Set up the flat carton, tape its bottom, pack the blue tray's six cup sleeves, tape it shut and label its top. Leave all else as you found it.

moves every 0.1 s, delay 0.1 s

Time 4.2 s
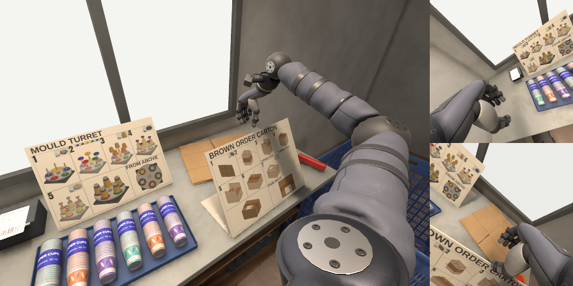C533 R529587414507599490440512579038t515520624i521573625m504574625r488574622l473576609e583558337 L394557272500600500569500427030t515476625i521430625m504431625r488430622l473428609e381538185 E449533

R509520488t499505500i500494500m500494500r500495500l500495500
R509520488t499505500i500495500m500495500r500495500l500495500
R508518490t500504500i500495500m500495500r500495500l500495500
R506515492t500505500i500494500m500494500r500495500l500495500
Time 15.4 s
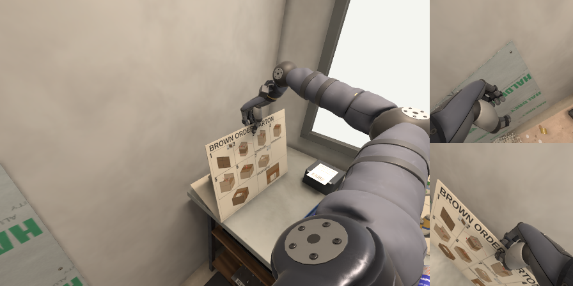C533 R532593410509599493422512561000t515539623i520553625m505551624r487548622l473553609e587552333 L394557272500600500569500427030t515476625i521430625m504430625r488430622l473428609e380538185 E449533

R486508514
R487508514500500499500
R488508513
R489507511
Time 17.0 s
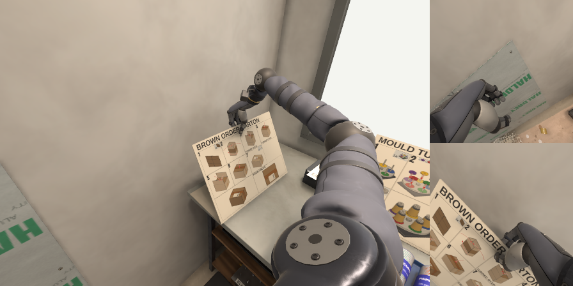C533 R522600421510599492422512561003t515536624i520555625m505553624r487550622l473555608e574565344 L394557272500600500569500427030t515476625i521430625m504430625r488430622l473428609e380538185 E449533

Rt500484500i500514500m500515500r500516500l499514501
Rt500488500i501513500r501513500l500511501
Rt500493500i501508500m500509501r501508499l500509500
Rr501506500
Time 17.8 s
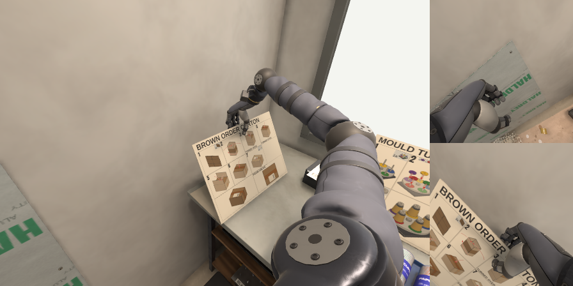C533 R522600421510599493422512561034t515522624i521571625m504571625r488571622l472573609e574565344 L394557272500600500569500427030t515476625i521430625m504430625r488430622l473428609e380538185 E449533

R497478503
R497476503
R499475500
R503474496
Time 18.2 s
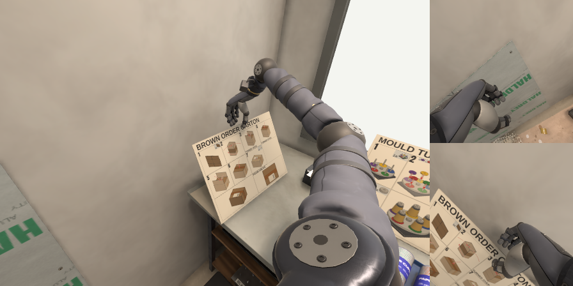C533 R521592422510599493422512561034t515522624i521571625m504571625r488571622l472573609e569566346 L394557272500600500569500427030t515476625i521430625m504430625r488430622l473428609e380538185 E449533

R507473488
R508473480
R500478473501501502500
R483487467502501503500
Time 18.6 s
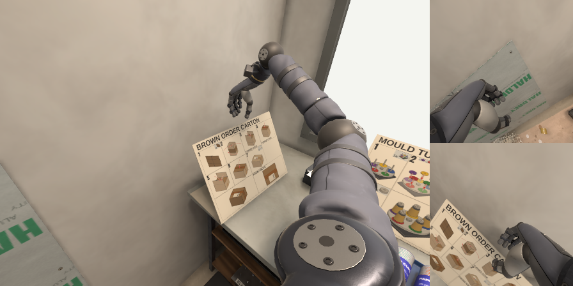C533 R523580418510599493422512561034t515522624i521571625m504571625r488571622l472573609e571564345 L394557272500600500569500427030t515476625i521430625m504430625r488430622l473428609e380538185 E449533

R470495463502501503500
R465499463502502503500
R465499463503502504500
R465499464503502504500
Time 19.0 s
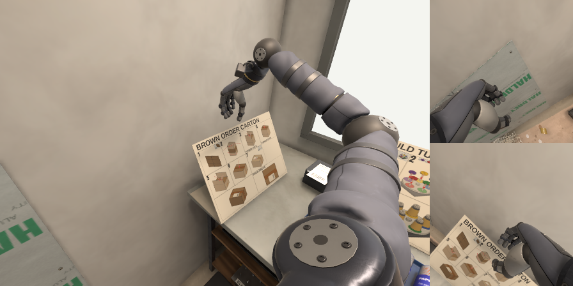C533 R512576403506600497423507564034t515522624i521571625m504571625r488571622l472573609e580558339 L394557272500600500569500427030t515476625i521430625m504430625r488430622l473428609e380538185 E449533

R466499464502502504500
R466499464502502504500
R465499464502502504500
R465499464503502504500
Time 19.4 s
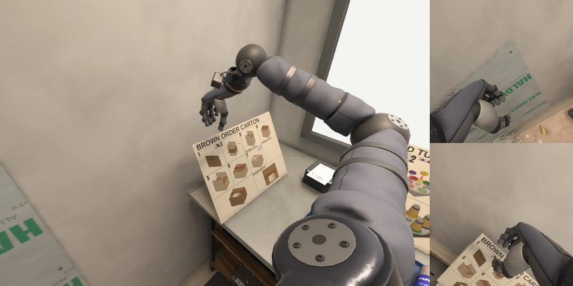C533 R497576387500600501425499566034t515522624i521571625m504571625r488571622l472573609e582557338 L394557272500600500569500427030t515476625i521430625m504430625r488430622l473428609e380538185 E449533

R465499465503502504500
R466499465502502504500
R471499470502501503500
R479499478502501502500e481510512
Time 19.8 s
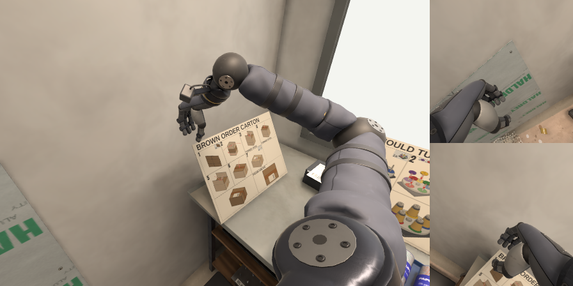C533 R481576371494600505427492568034t515522624i521571625m504571625r488571622l472573609e575562343 L394557272500600500569500427030t515476625i521430625m504430625r488430622l473428609e380538185 E449533

R487499486e489504507
hold
hold
hold
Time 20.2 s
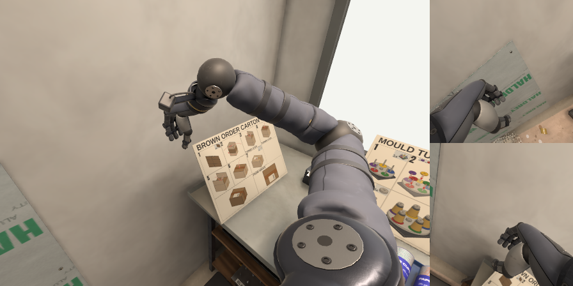C533 R475575364492599508428489569034t515522624i521571625m504571625r488571622l472573609e569565347 L394557272500600500569500427030t515476625i521430625m504430625r488430622l473428609e381538185 E449533

hold
B498500501
B491500501
B481500503
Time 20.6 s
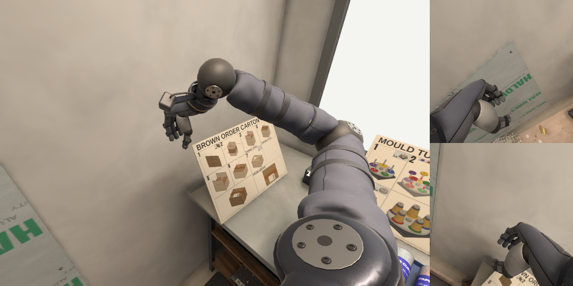C533 R475576365493599507428490569034t515522624i521571625m504571625r488571622l472573609e569565346 L394557272500600500569500427030t515476625i521430625m504430625r488430622l473428609e381538185 E449533

B471500504
B462500505
B453500506
B447500507
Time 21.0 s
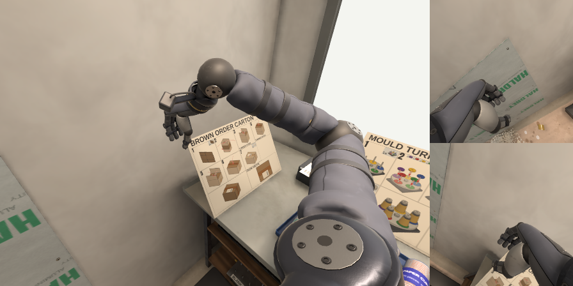C533 R475576365493599507428490569034t515522624i521571625m504571625r488571622l472573609e569565346 L394557272500600500569500427030t515476625i521430625m504430625r488430622l473428609e381538185 E449533

B442499508
B437499509
B434499508
B433500507
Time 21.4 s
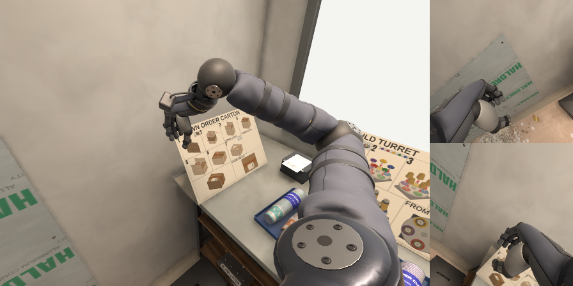C533 R475576365493599507428490569034t515522624i521571625m504571625r488571622l472573609e569565346 L394557272500600500569500427030t515476625i521430625m504430625r488430622l473428609e381538185 E449533

B434500507
B435500508
B439499508
B444500507
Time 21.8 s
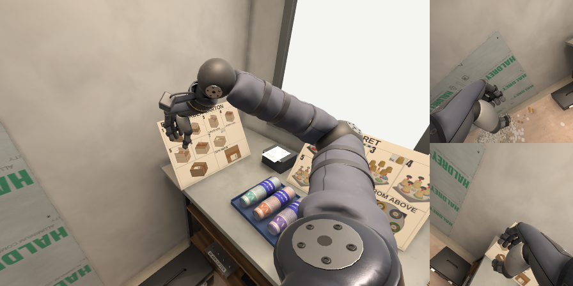C533 R475576365492599507428489569034t515522624i521571625m504571625r488571622l472573609e569565347 L394557272500600500569500427030t515476625i521430625m504430625r488430622l473428609e380538185 E449533

B450500506
B458500505
B466500505
B475500503
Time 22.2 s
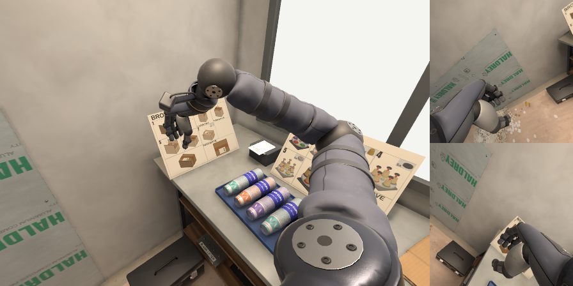C533 R475575365492599507428489569034t515522624i521571625m504571625r488571622l472573609e568565347 L394557272499600500569501427030t515476625i521430625m504430625r488430622l473428609e380538186 E449533

B485500503
B495500501
B500500496
B501500490
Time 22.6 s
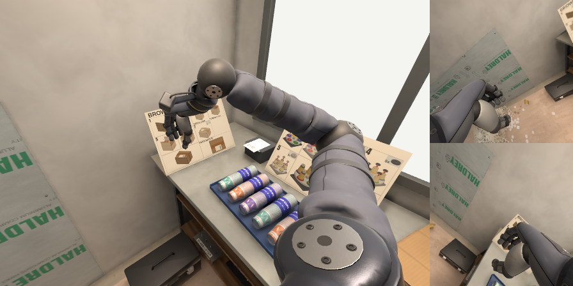C533 R475575365492599508428489569034t515522624i521571625m504571625r488571622l472573609e568565347 L394557272499600500569501427030t515476625i521430625m504430625r488430622l473428609e380538186 E449533

B500500484
B500500478
B500500472
R501500500 L501500501 B500500467
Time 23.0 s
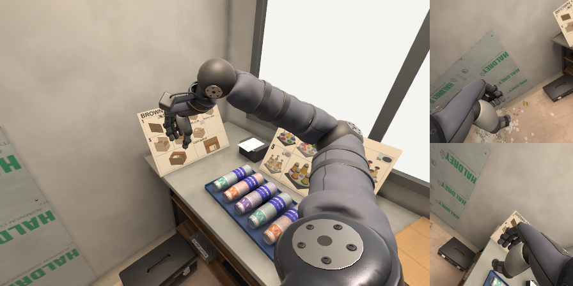C533 R475576365493599507428490569034t515522624i521571625m504571625r488571622l472573609e569565346 L394557272500600500569500427030t515476625i521430625m504430625r488430622l473428609e380538185 E449533

B500500462
B500500456
B500500451
B500500447
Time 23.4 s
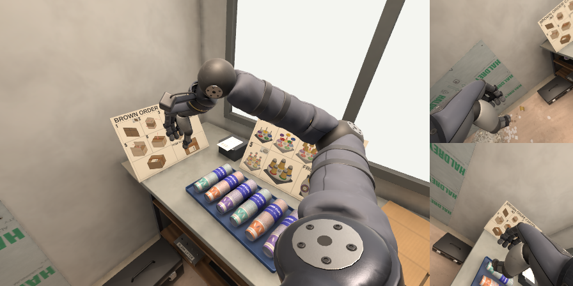C533 R475576365493599507428490569034t515522624i521571625m504571625r488571622l472573609e569565346 L394557273500600500569500427030t515476625i521430625m504430625r488430622l473428609e381538185 E449533

R501500500 B500500443
B500500438
B500500434
B500500430
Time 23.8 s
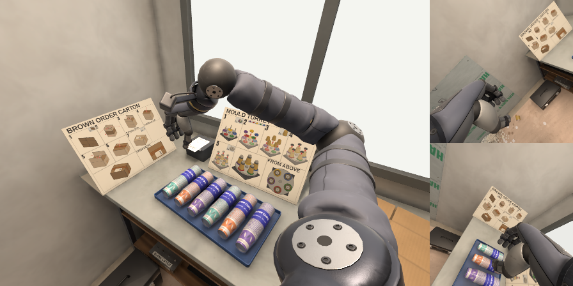C533 R475576365493599507428490569034t515522624i521571625m504571625r488571622l472573609e569565346 L394557273500600500569500427030t515476625i521430625m504430625r488430622l473428609e381538185 E449533

R501499500 L501499501 B500500427
B500500425
R501500500 B500500423
R501500500500501500500 B500500420
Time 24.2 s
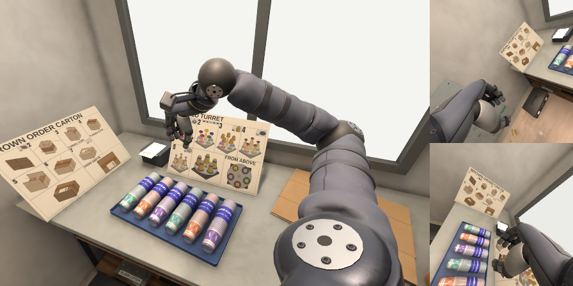C533 R475576365493599507428490569034t515522624i521571625m504571625r488571622l472573609e569565346 L394557273500600500569500427030t515476625i521430625m504430625r488430622l473428609e380538186 E449533

B500500418
B500500417
B500500416
B500500415
